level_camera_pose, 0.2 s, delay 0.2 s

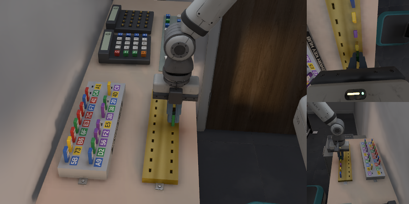R 69 624 736, 0 100 0, 100 0 -6, 7. Camera 636, 2 62 79, 100 -3 0
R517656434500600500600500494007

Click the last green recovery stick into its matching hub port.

R517650434499600500600500494000
